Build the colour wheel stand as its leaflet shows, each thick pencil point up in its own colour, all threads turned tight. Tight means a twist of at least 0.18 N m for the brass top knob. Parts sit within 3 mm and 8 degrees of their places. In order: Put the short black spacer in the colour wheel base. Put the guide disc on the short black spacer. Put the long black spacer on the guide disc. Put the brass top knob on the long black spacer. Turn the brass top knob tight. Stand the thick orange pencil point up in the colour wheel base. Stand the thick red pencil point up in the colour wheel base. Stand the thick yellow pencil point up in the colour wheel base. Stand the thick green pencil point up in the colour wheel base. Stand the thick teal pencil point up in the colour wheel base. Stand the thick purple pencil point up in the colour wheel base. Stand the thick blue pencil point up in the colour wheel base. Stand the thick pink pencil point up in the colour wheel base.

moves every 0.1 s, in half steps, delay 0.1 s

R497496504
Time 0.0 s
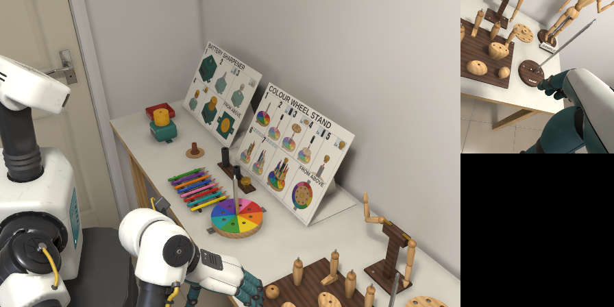C534 R489675385500600500599500515096t515488623i521606624m504606625r487607622l472604602e448681327

R497492504
R497482504e491484495
R497470504e489474496
R496458502499500498500e487462495
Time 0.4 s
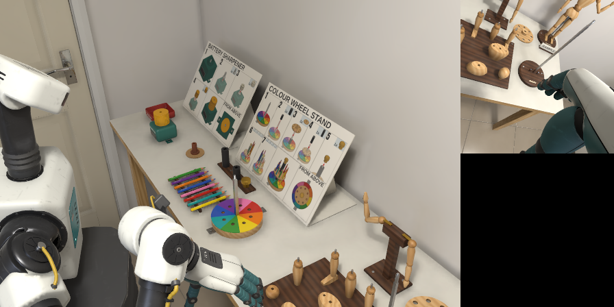C534 R489673385500600500599500515096t515488623i521606624m504606625r487607622l472604602e449680328

R496452502e491460500
R497442504e495454503
R499440503e492450502
R499442503500500500500e488450497
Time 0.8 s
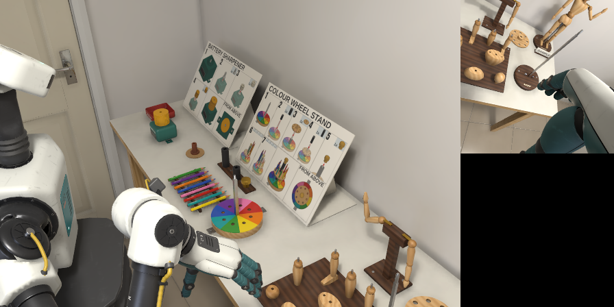C534 R489663384501600500599499516096t515488623i521606624m504606625r487607622l472604602e448673329

R497450504e485452496
R497448504e487452495
R497446504500500500500e487450495
R496442502499500498500e488446493
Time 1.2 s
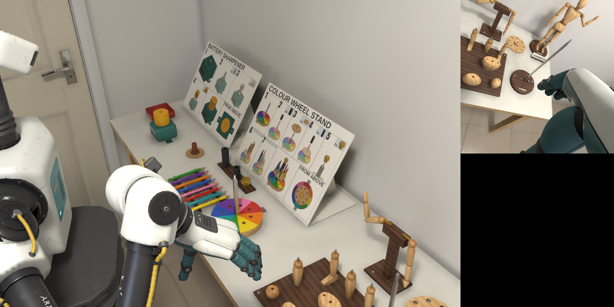C534 R488653384501600501599499516096t515488623i521606624m504606625r487607622l472604602e447663330

R495438503e487444491
R493440503499500498500e487444491
R493438503501502497500e489442490
R495440503e489444490
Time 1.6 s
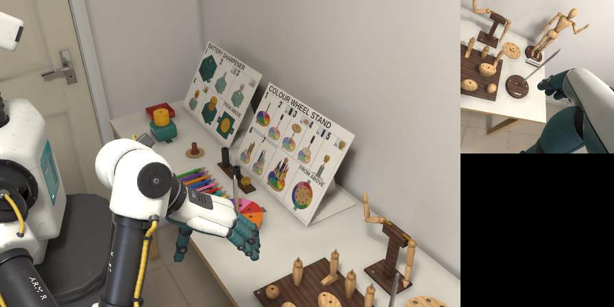C534 R488641384503600501599497516096t515488623i521606624m504606625r487607622l472604602e446653330

R496442502499500498500e489444490
R496440502e489444492
R495444504499500498500e489446492
R495448504e489448492
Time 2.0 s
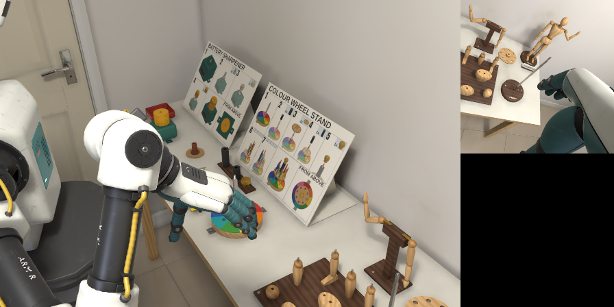C534 R487629384504600501599496516096t515488623i521606624m504606625r487607622l472604602e446642330

R497458504e483452488
R499470503e482462486
R500484504e485478487
hold
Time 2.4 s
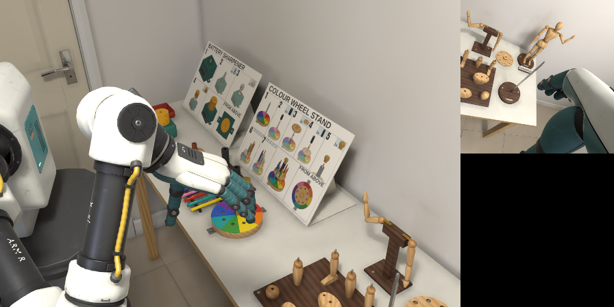C534 R487622384504600501599496515096t515488623i521606624m504606625r487607622l472604602e445633330

hold
hold
hold
hold
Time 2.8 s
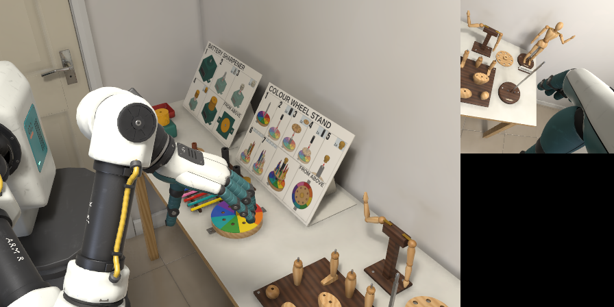C534 R487622384504600501599496515096t515488623i521606624m504606625r487607622l472604602e444632329

hold
Ri499500500m500491500r500498500
Ri497500500m500470494r500475500l501490505
Ri495500500m501447474r501445484l504460505
Ri495500500m502450453r502441459l507438483
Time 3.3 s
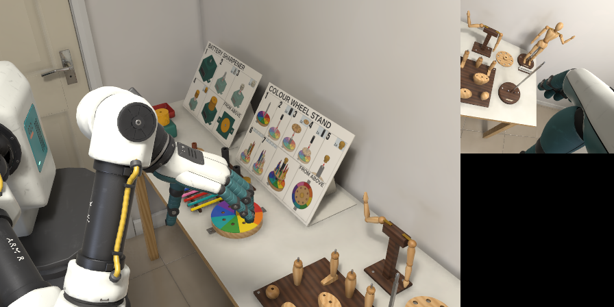C534 R487622384504600501599496515096t515488623i520606624m504594625r487599622l472602603e444632329

Rm502471457r502463446l506449456
Rr501488463l503476456
Rl500498474
Rr501500496l500500494
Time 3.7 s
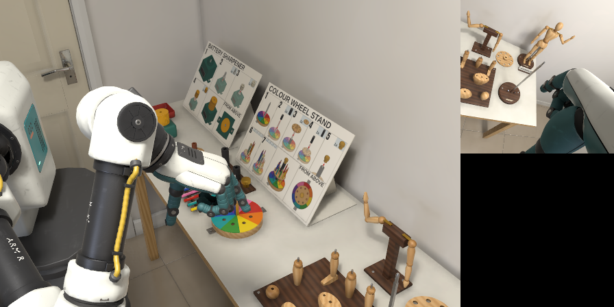C534 R487622384504600501599496515072t515488623i515605624m506544576r489540570l479538569e444632329

Rl501500498
Rl501500498 B500500504
Rl501500498 B499500510
Rl500500499 B499499518
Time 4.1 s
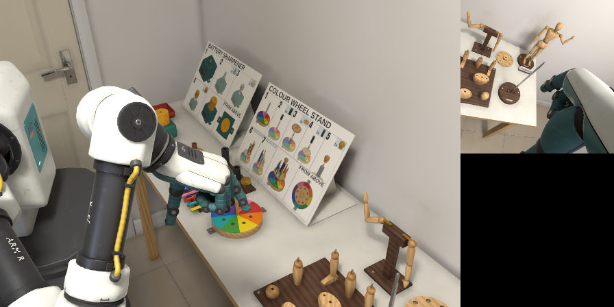C534 R487622384504600501599496516072t515488623i515605624m506544575r490540566l479538561e445632330

Rl500501499 B498499526
B498499534
B497498541
B497498547
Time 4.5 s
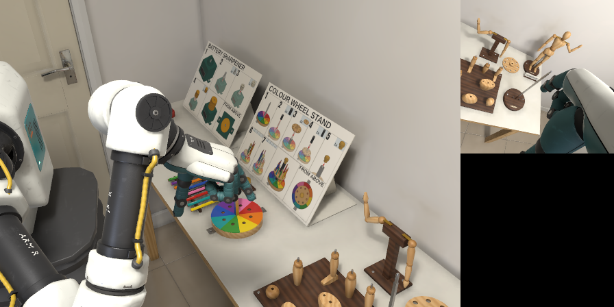C534 R490622391504600501597496523072t515488623i515605624m506544575r491540566l479539559e451632334

B497498554
B497498560
B496497566
B496497570
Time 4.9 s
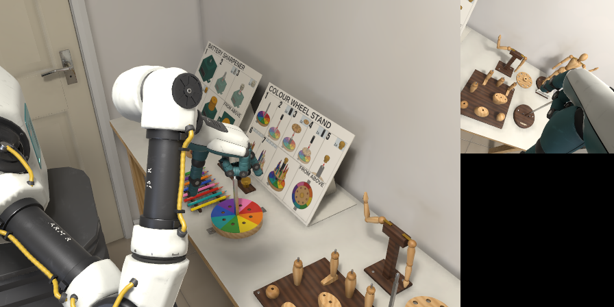C534 R494622407504600502593496537072t515488623i515605624m506544575r491540566l479539559e465632344

B495497575
B495497579
B495497581
B495497584
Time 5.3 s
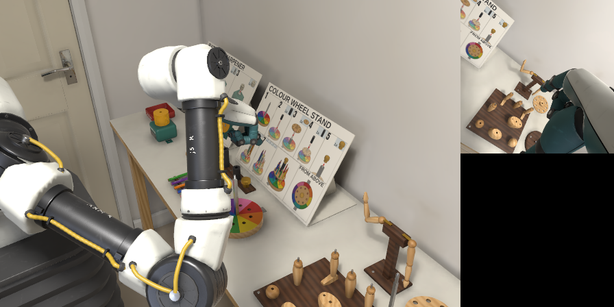C534 R496622429503600503582496556072t515488623i515605624m506544575r491540566l479539559e481632362

B495496585
B495496587
B495496588
B495497587
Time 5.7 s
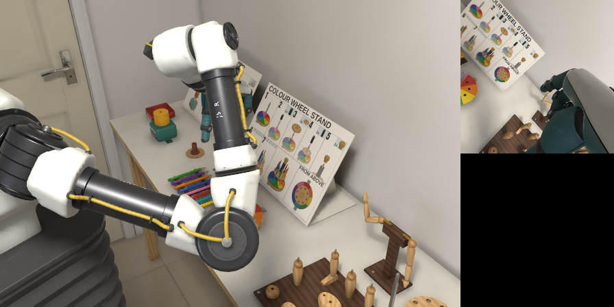C534 R492622455503600503566496575072t515488623i515605624m506544575r491540566l479539559e494632386

B495497584
B495497583
B495497582
B495497577
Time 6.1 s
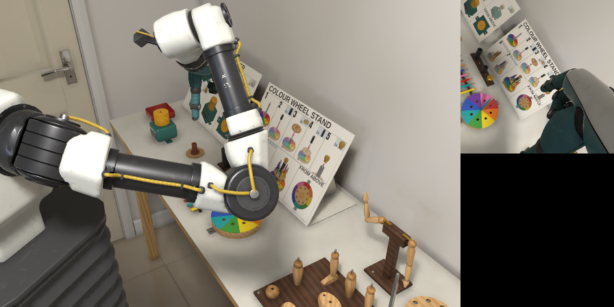C534 R482622479502600504545496589072t515488623i515605624m506544575r491540566l479539559e501632413

B495497573
B495497570
B496497564
B497497560
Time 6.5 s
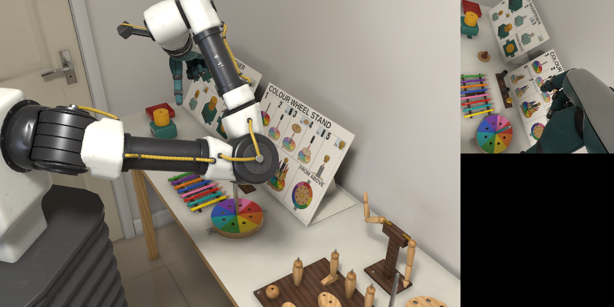C534 R469622497501600504525496597072t515488623i515605624m506544575r491540566l479539559e502632437

B497498552
R496496502 B497499547
B498499539
B498499532
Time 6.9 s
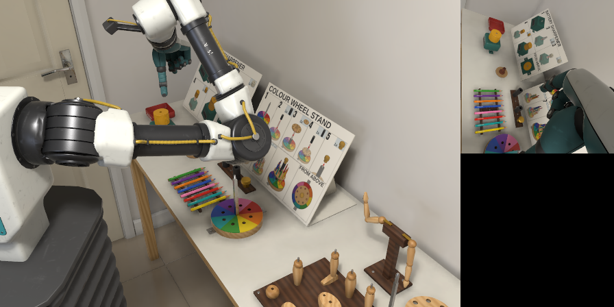C534 R457622509500600504509496599072t515488623i515605624m506544575r491540566l479539559e499632454

B498499525
B499499517
B500499509
hold
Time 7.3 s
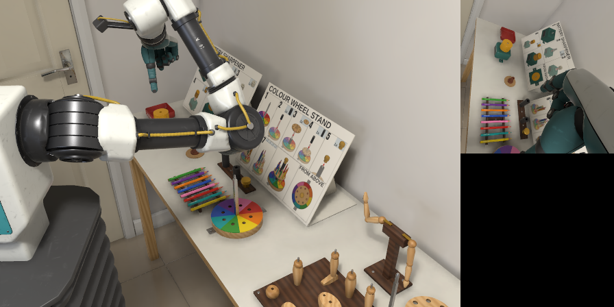C534 R450622513500600504502496600072t515488623i515605624m506544575r491540566l479539559e496632462

hold
hold
hold
hold
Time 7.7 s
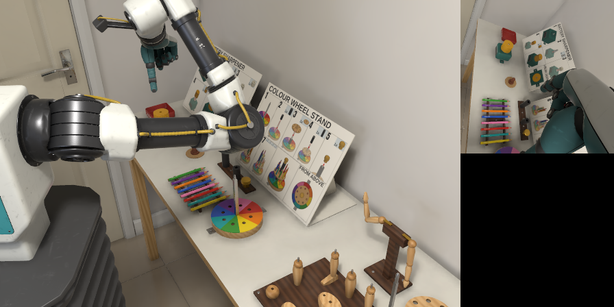C534 R450622514500600504501496600072t515488623i515605624m506544575r491540566l479539559e496632463

R496496500501500502500
R491498504500502504500
R486500507502502508500
R478500510502502514500
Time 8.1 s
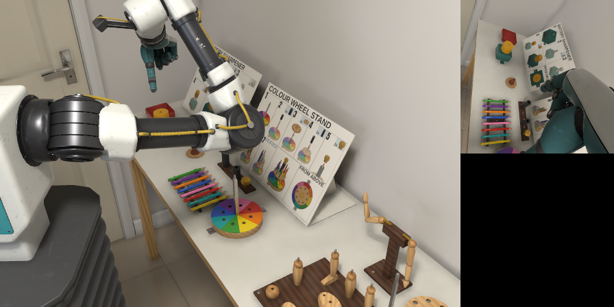C534 R449622514498600504502496600072t515488623i515605624m506544575r491540566l479539559e496632463

R473500513502504519500
R468500516502504523500
R462500518502506528500
R457500521502506532500
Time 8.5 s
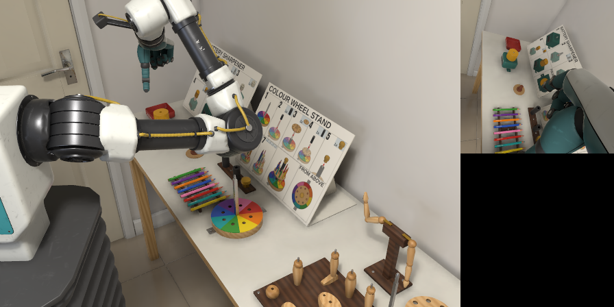C534 R444623517486599506505494600072t515488623i515605624m506544575r491540566l479539559e495635463

R451498523500508538500
R448496525499510545500
R446496526499512549500
R445494524497512553500
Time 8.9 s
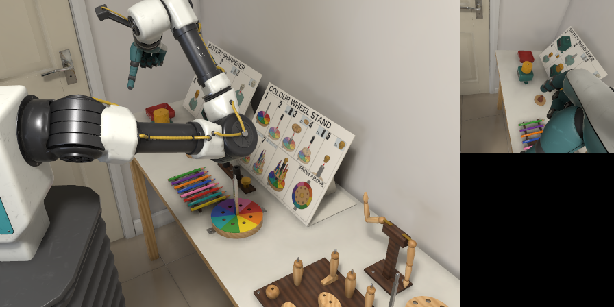C534 R435623521462592508511496599072t515488623i515605624m506544575r491540566l479539559e492639464

R443488525495512558500
R444484527491514564500
R447482528486516569500
R449478529484518572500
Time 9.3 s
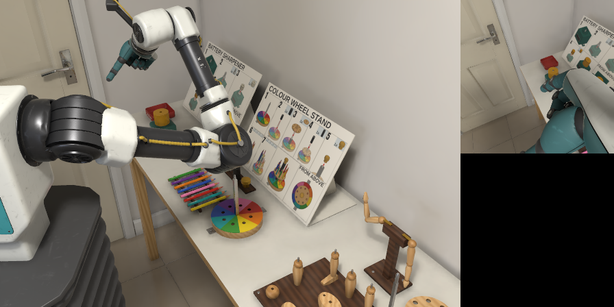C534 R423621527430570510520506598072t515488623i515605624m506544575r491540566l479539559e489646463

R455476531480518578500
R464474531476518580500
R473472531474520584500
R483472535469520588500
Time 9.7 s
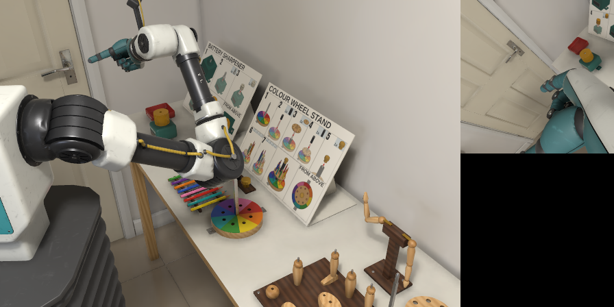C534 R413615533404527513521532592072t515488623i515605624m506544575r491540566l479539559e484654461

R495476536466518594500
R508480540462518596500
R522486541461518599500
R536494543460518601500
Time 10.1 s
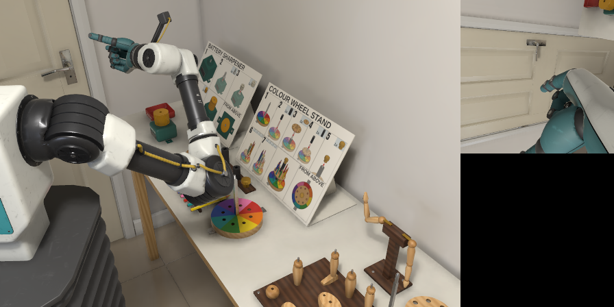C534 R412608541409469527503561579072t515488623i515605624m506544575r491540566l479539559e478663457

R549502543459516604500
R564508545461516608500
R577510545464516610500
R591512545468514613500
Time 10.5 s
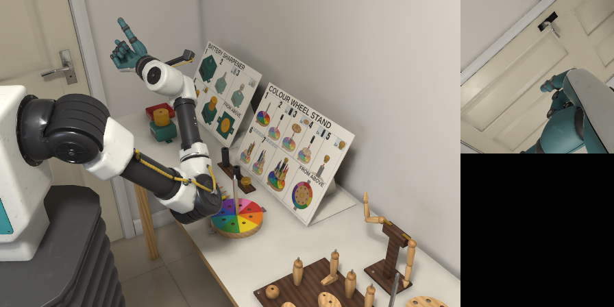C534 R424606551453428550461568562072t515488623i515605624m506544575r491540566l479539559e471671452

R604514545473514619500
R612520544479514621500
R617528539486514622500
R616540533490516622500e465516510
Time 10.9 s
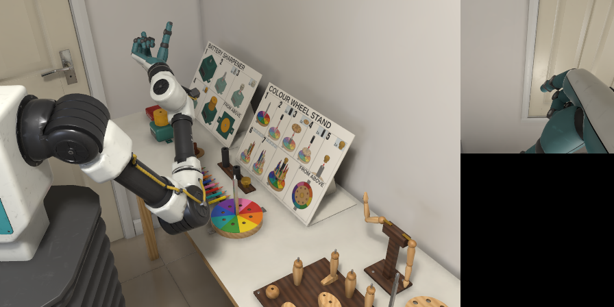C534 R448610561520428567424531557072t515488623i515605624m506544575r491540566l479539559e464676449

R611554528495516622500e466510512
R603566521499518618500
R594582515502520615500
R581594507506522610500
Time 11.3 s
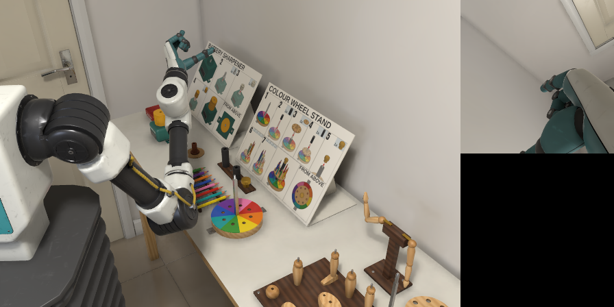C534 R473623568571473565430468564072t515488623i515605624m506544575r491540566l479539559e457678452

R570602502509526607500
R556606495511530601500
R542612491511532597500
R531612485510536590500
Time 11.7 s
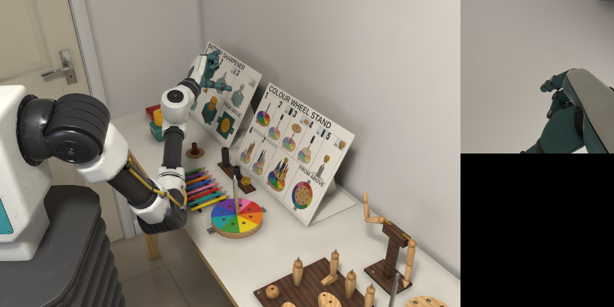C534 R489647568580530552482430569072t515488623i515605624m506544575r491540566l479539559e451680454

R519612480510538584500
R507608477511540579500
R498604472511542573500
R491596471510544566500
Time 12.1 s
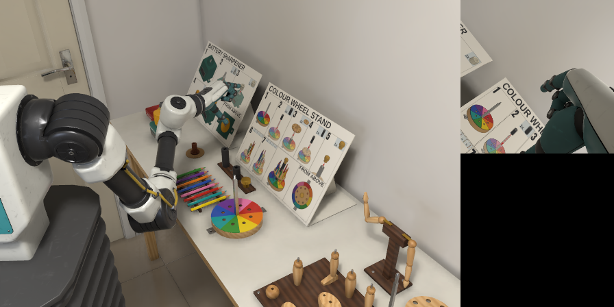C534 R493672564560570538542432560072t515488623i515605624m506544575r491540566l479539559e445680456

R486586471506542559500
R483574475508540554500
R482560482510538548500
R483546488510534544500
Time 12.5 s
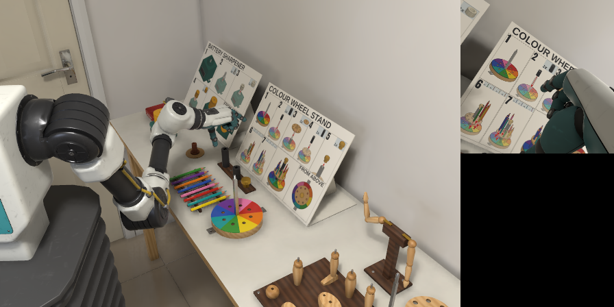C534 R490692558535589529581456538072t515488623i515605624m506544575r491540566l479539559e441680458

R487532495512530539500
R490520503512526534500
R493510508514522529500
R496502511514518524500
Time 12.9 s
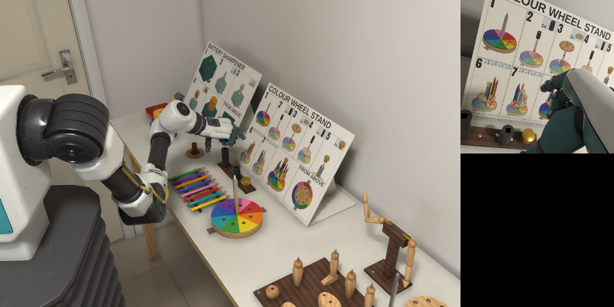C534 R487700557515594532597479515072t515488623i515605624m506544575r491540566l479539559e440679461

R499498512513514523500
R499494512511512519500
R498492510510510515500
R496494506507506510500
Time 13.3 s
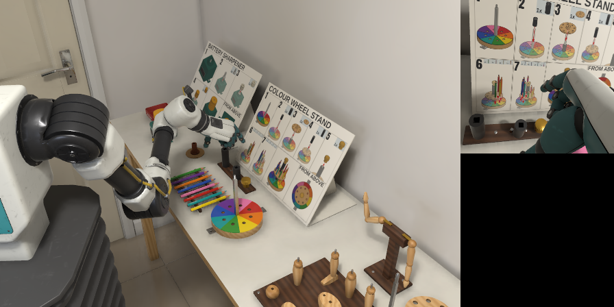C534 R487701560504592539600494503072t515488623i515605624m506544575r491540566l479539559e442677464

R497494504505504506500
R498494501
hold
hold
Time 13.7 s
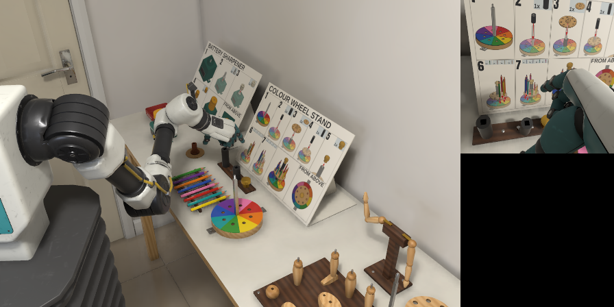C534 R486701562500591542600500500072t515488623i515605624m506544575r491540566l479539559e442677465

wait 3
R496494497
hold
R495494498
R496496497
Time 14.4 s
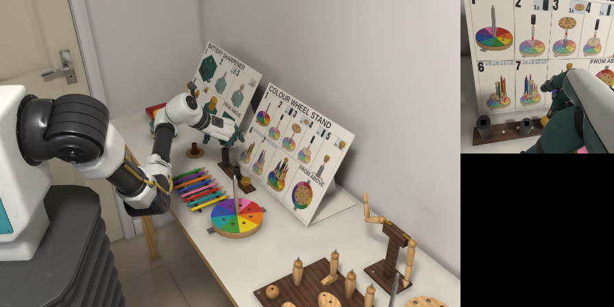C534 R486700562500591542600500500072t515488623i515605624m506544575r491540566l479539559e442677465

hold
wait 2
R503510501t500506502i500488502
R509524505t500512502i500483502
R517542507t500511501i500485501
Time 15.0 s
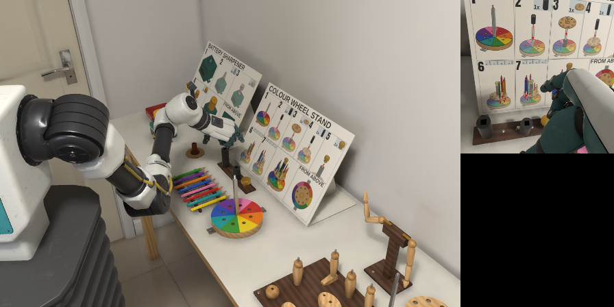C534 R486701562500591542600500500070t515489623i515602624m506544575r491540566l479539559e442677465

R521550512t500511500i500489500
R521558512t500509499i500489500
R518558509t500510500i500489500
R512550506t500511500i500495500
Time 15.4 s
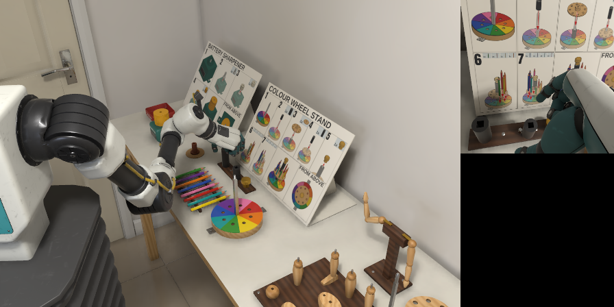C534 R490711564500591542600500500045t515504625i515584626m506544575r491540566l479539559e444676466

R505536502t500511500i500496500
R500518500t500504500i500494499m500500499
Rt501515498i502480496m500500497r500500498l500500498
Rt500499500i500498500m500499500r499500500l500499500
